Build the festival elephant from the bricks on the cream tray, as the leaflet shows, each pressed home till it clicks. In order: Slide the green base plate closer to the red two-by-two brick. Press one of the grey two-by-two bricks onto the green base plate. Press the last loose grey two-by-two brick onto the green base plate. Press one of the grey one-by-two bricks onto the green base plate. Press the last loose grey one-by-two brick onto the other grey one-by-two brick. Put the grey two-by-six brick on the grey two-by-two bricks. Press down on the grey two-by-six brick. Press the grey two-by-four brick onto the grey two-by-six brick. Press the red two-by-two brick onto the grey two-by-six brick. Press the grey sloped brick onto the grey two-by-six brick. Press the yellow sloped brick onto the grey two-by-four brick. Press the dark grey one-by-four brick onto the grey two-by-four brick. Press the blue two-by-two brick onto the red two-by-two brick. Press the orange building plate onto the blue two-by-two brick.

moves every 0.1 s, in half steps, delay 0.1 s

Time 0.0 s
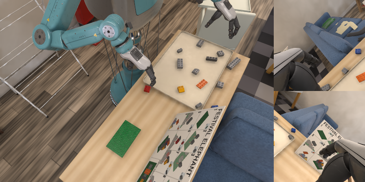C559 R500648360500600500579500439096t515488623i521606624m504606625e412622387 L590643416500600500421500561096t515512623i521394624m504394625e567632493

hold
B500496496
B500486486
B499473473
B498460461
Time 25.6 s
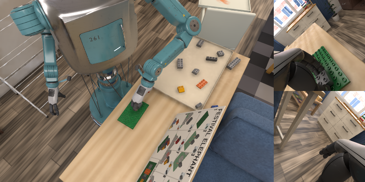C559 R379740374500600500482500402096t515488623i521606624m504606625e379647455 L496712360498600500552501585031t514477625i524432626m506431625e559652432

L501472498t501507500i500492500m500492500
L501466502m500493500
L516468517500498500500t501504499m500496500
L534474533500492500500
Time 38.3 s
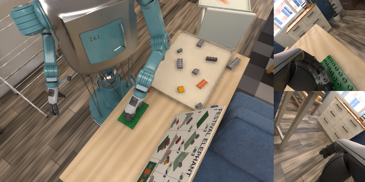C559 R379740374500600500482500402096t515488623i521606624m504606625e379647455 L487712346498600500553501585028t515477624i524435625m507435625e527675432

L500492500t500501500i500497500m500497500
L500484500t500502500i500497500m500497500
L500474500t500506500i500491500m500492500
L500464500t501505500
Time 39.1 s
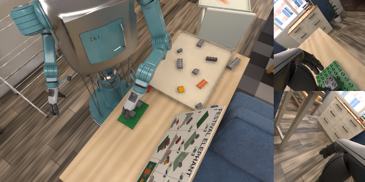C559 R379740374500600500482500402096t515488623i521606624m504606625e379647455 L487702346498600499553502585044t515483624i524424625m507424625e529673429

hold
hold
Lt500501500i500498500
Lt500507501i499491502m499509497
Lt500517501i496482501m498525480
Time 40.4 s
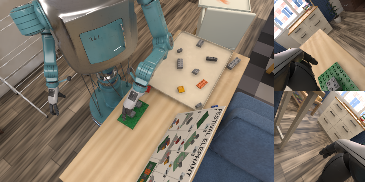C559 R379740374500600500482500402096t515488623i521606624m504606625e379647455 L487700346498600500553501585072t515512623i515395624m506456575e530672428

L546462522500502500500t500484501i500511501
L580470540500506500500t500489500i500505499
L605480554500508500500t500490500
L616490559500510500500t500488500i500506499
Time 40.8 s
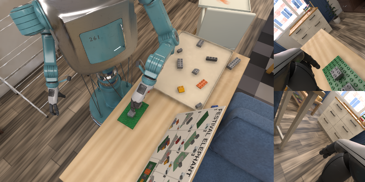C559 R379740374500600500482500402096t515488623i521606624m504606625e379647455 L499694352498600499555502584046t515494625i515410626m506456574e538670433

L618494559501512498500t500490500i500509500
L620494560502514499500t500497500i500509500
L620494560502516501500t500498500i500504500
L620496560500516500500i500504500e546456565
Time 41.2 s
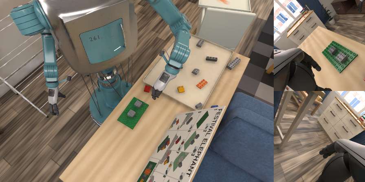C559 R379740374500600500482500402096t515488623i521606624m504606625e379647455 L525692365499600499563501578032t515485625i515420626m506456574e553663449

L615496563501516498500t500497499i500505499
L607496575502516499500t500501500i500501500
L592498591502516501500t500497499i500505499
L566502609500518500500t501500500i500501500
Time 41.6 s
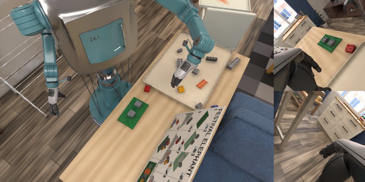C559 R379740374500600500482500402096t515488623i521606624m504606625e379647455 L551691384499600500572501569028t515483624i515423625m506456574e564649468

L543504617501516498500t501500500
L524506609501514498500t500501500
L515506598502512499500i500499500
L510504595502512501500e478464569
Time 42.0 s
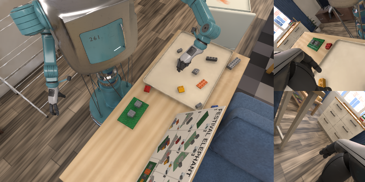C559 R379740374500600500482500402096t515488623i521606624m504606625e379647455 L557692404500600499579501562027t515482624i515424625m506456574e565638484

L511504599502512501500e453506570
L512508610502512501500e438522569
L517508622502512499500
L517510628502510499500
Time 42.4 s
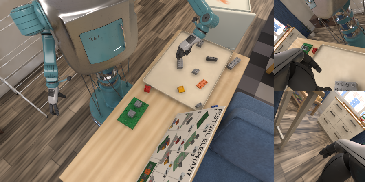C559 R379740374500600500482500402096t515488623i521606624m504606625e379647455 L559692426500600498584501554028t515483624i515424625m506456574e556635499

L517522628502508499500
L513536618504506501500
L509550582504504501500
L504554543
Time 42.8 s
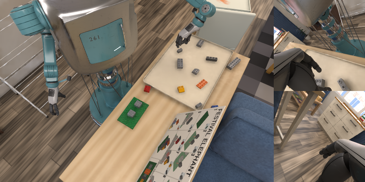C559 R379740374500600500482500402096t515488623i521606624m504606625e379647455 L563697451500600498587501549028t515483624i515424625m506456574e541637511

L501536517
L498514506
hold
hold
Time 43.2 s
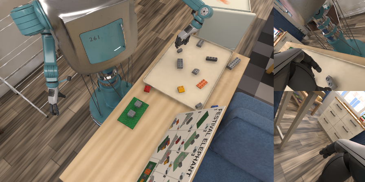C559 R379740374500600500482500402096t515488623i521606624m504606625e379647455 L563704455500600499587500549028t515483624i515424625m506456574e539639512

L497516497502498501500
L495530494
L497534497
L498532499
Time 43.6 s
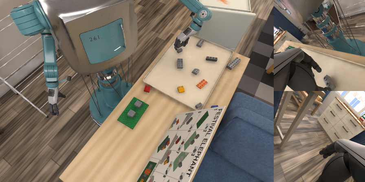C559 R379740374500600500482500402096t515488623i521606624m504606625e379647455 L562708454500600500587500550028t515483624i515424625m506456574e539640511

L498526499e503502497
L500518500
hold
hold
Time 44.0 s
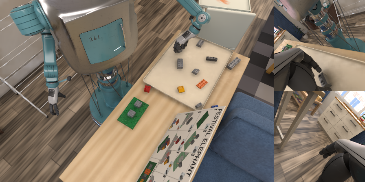C559 R379740374500600500482500402096t515488623i521606624m504606625e379647455 L562713454500600500587500550028t515483624i515424625m506456574e540641510

L500500500
hold
Lt500498500i500503500
Lt500495500i500505500
hold
Lt500496500i500505500
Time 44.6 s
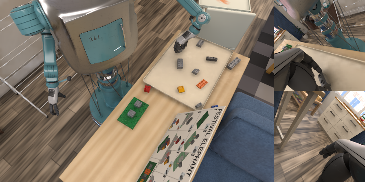C559 R379740374500600500482500402096t515488623i521606624m504606625e379647455 L562713454500600500587500550023t515480624i515427625m506456574e540641510

Lt500497500i500505500
Lt500497500i500505500
Lt500497500i500505500
Lt500501500i500501500
Lt500493499i500507498m500500499
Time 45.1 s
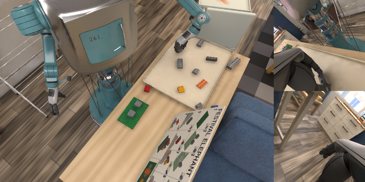C559 R379740374500600500482500402096t515488623i521606624m504606625e379647455 L562713454500600500587500550017t515476624i515432626m506457574e540641510

Lt501485497i502515496m500500497
Lt502479494i503520493m500500497
L500492500i503519494m500500497
L500484500t501479494i502520493m500500497
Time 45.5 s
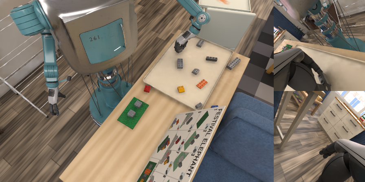C559 R379740374500600500482500402096t515488623i521606624m504606625e379647455 L562713454500600500587500550015t515475624i516434625m506456572e540641510

L500472500m500500497
L500464500m500500497
L500464500
L501468498t502479494m500500497
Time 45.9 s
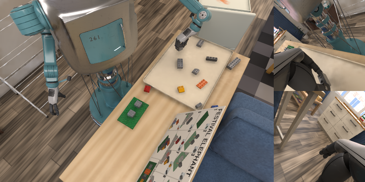C559 R379740374500600500482500402096t515488623i521606624m504606625e379647455 L562707454500600500587500550015t515475624i515434625m506456568e539639511

L500480500
Lm500500497
hold
hold
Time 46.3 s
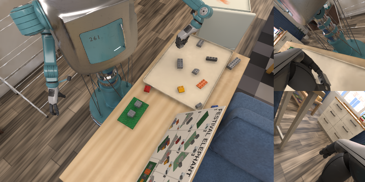C559 R379740374500600500482500402096t515488623i521606624m504606625e379647455 L562703454500600500587500550015t515475624i515434625m506456564e539638512

L498478485m500499499
L496458465500496500500
L489460430500486500500
L484472397500474500500
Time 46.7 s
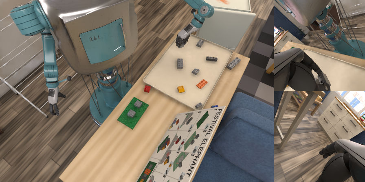C559 R379740374500600500482500402096t515488623i521606624m504606625e379647455 L562698451500600500586500551015t515475624i515434625m506455563e540637512

L481484378500464500500
L481490372499456502500e546508457
L481492372499450502500
L481494372498446499500
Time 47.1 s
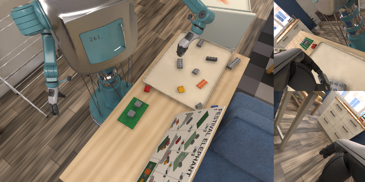C559 R379740374500600500482500402096t515488623i521606624m504606625e379647455 L558694427500600501571499570015t515475624i515434625m506455563e549639504

L479494371498444499500e538520440
L479494371498440501500e527540429
L477494372498438501500e508568415
L469494372496436499500e483592399
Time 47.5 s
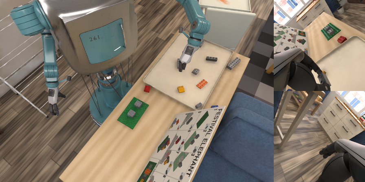C559 R379740374500600500482500402096t515488623i521606624m504606625e379647455 L554693400499600502538498593015t515475624i515434625m506455563e558643491

L450496379496434499500e460604388
L427498391498434499500e435604381
L408500409498436499500
L393502423499436498500
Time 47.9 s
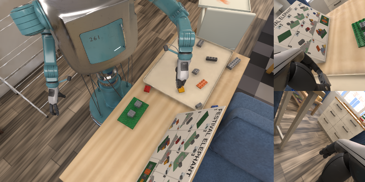C559 R379740374500600500482500402096t515488623i521606624m504606625e379647455 L544692375498600501491498600015t515475624i515434625m506455563e551663468

L386504433499438498500
L384502435498440499500
L383504437500444500500e401518390
L383504437500448500500e408500394
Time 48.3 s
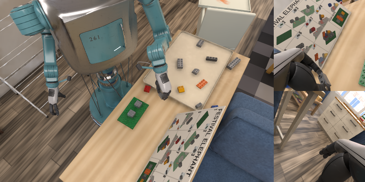C559 R379740374500600500482500402096t515488623i521606624m504606625e379647455 L518693358498600500444499583015t515475624i515434625m506455563e523678438

L385502437499454498500e406488402
L384504439500460500500e424472403
L390518443500470500500e452460407
L403534447500480500500e470458418
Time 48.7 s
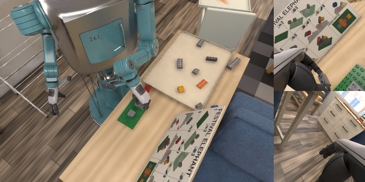C559 R379740374500600500482500402096t515488623i521606624m504606625e379647455 L497694346499600499422499563015t515475624i515434625m506455563e509675422

L435546464498488501500e488468447
L468550482e507482475
L491536495e514492489
L498518499501502502500e512496495
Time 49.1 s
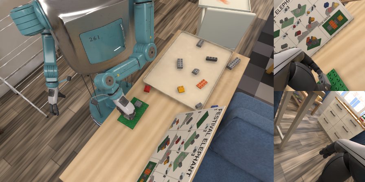C559 R379740374500600500482500402096t515488623i521606624m504606625e379647455 L482703338500600498416501554015t515475624i515434625m506455563e506668409

L500506500e507498498
Le504500499
hold
hold
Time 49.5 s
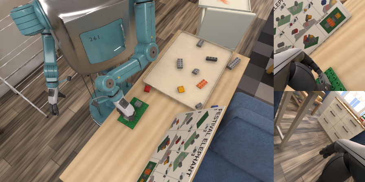C559 R379740374500600500482500402096t515488623i521606624m504606625e379647455 L482705338499600499416500554015t515475624i515434625m506455563e508667408

hold
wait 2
L498510499
L498520501e504498499
L498526501e507496496
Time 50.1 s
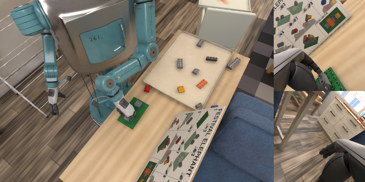C559 R379740374500600500482500402096t515488623i521606624m504606625e379647455 L482706338499600499416499554015t515475624i515434625m506455563e507667409

L500524500e507496496
L501518498e507496496
L502514499e508496494
L502512501e508496494
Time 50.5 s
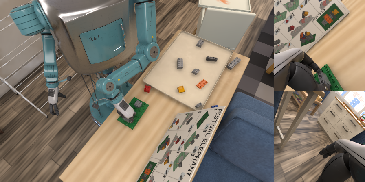C559 R379740374500600500482500402096t515488623i521606624m504606625e379647455 L482710338499600499416499555015t515475624i515434625m506455563e509666408

L501512502e507496496
L500512500e506494495
L500512500e506496495
Le503498497
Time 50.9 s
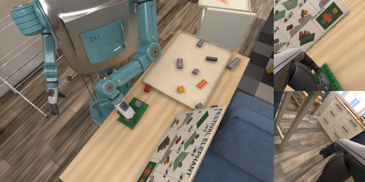C559 R379740374500600500482500402096t515488623i521606624m504606625e379647455 L482712338499600499416500555015t515475624i515434625m506455563e511665406

hold
hold
L500506500t500489498i502510498
L498500499500500500500t501500500i500501500e506494495
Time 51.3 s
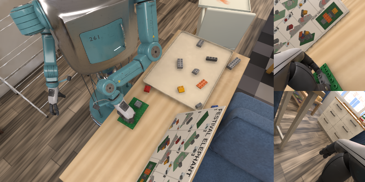C559 R379740375500600500482500402096t515488623i521606624m504606625e379647455 L482712338499600499416500554015t515475624i515434625m506455563e511665406

Lt500501500i500499500e506494493
L498500499t500501500i500499500
L500494500t500502500i500498500
L500482500t500503500i500498500e509490490
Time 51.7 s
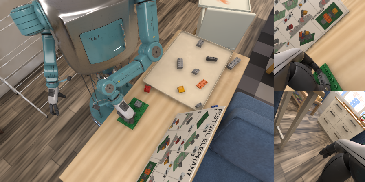C559 R379740374500600500482500402096t515488623i521606624m504606625e379647455 L481712338499600499416500554018t515477624i515432625m506455563e512664405

L501472498t500506500i500493500m500501504e516480482
L501464498t500505500m500502507e519476478
L500456500m500502507e519472476
L499452502i500498500m500500506e519470476
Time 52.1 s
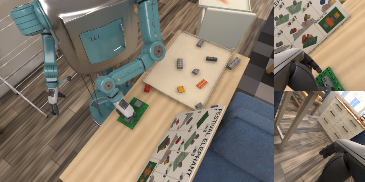C559 R379740374500600500482500402096t515488623i521606624m504606625e379647455 L481705337499600498416500555026t515482624i515425625m506457568e515660402

L500468500m500499504e513480483
Lm500499503
L500500500
hold
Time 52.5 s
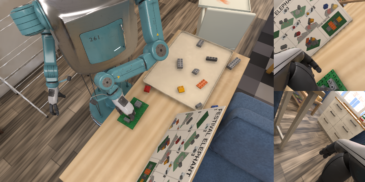C559 R379740374500600500482500402096t515488623i521606624m504606625e379647455 L482700337499600499416500554028t515483624i515424625m506457574e517656398

hold
L500500500t500503501i500495501
Lt500512501i500486501
Lt500521500i500479500
Lt501522499i501480498
Lt501518497i501485497
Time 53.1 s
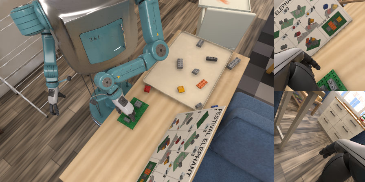C559 R379740374500600500482500402096t515488623i521606624m504606625e379647455 L482700337499600499416500554047t515495625i515409627m506457574e517656398

Lt500509498
hold
hold
L519480499500504500500t500495501i500505501e528480491
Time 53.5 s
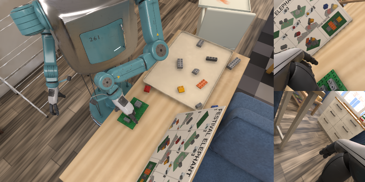C559 R379740374500600500482500402096t515488623i521606624m504606625e379647455 L482700337499600499416500554071t515512623i515395624m506457574e517656398

L542462500500512500500t500489502i499513502e559468492
L580464498502532499500t500487501i499517496e599466512
L609478498506550495500t500489498i500514492e627466537
L617486499506562495500t500490493i501511486e631464557
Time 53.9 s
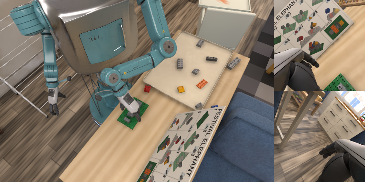C559 R379740374500600500482500402096t515488623i521606624m504606625e379647455 L490694337499600499423500564054t515502625i515409625m506457574e529651399

L611490499504568495500t500489486i501511487e617466570
L602494501504568495500t500490485i501511492
L595496503502568492500t501490489i501503497
L592496506502570492500t501495495i501502499
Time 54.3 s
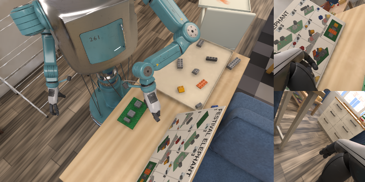C559 R379740374500600500482500402096t515488623i521606624m504606625e379647455 L514692337504600502461500592031t516487612i516425609m506457574e554644412

L590498512502570494500i500502499
L588500519500568494500t500497499i500501499
L586502525498568493500t500497499i500503499e545446559
L581504528498564493500t500499499i500501500
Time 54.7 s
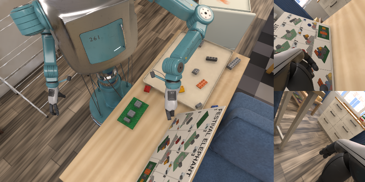C559 R379740374500600500482500402096t515488623i521606624m504606625e379647455 L534692340510599499511500599024t516481607i517427607m506457574e568634427

L579504529497560495500t500499500i500501500
L578504533497556495500t500496499i500504499m500500498
L580504534497554495500t500501500i500501500m500500501
L582506534497554495500t501500501i500498501m500500501
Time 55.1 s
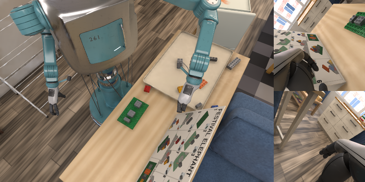C559 R379740374500600500482500402096t515488623i521606624m504606625e379647455 L551692346513599492553500585020t516478606i517430607m506456573e574625437

L593518539497556497500t500501501
L598532543496552499500
L572546533496534499500
L537552517
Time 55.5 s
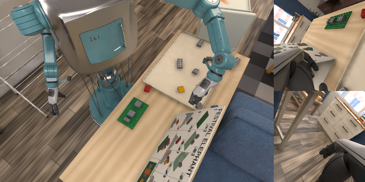C559 R379740374500600500482500402096t515488623i521606624m504606625e379647455 L573697356510598484583501556022t516479607i517428608m506456574e573630439

L513536506
hold
hold
L500500500
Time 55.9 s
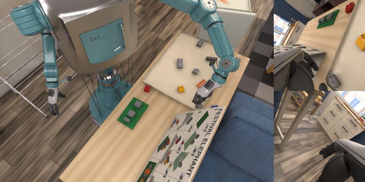C559 R379740374500600500482500402096t515488623i521606624m504606625e379647455 L575703357510598483584501554022t516479607i517428608m506456574e572632438

L500502500
L498514499
L496528499
L496536499
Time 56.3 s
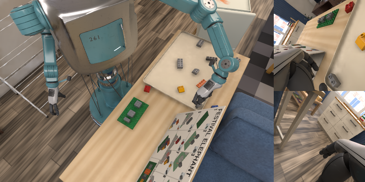C559 R379740374500600500482500402096t515488623i521606624m504606625e379647455 L575705357510598483584500554022t516479607i517428608m506456574e572634437

L498536499
L498530499
L498524499
L500516500
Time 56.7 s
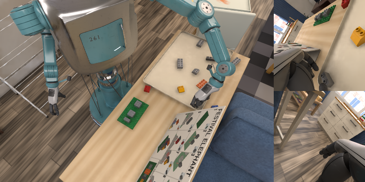C559 R379740374500600500482500402096t515488623i521606624m504606625e379647455 L575712357510598483584500554022t516479607i517428608m506456574e570637436

L500512500
Le501496498
L500502500
hold
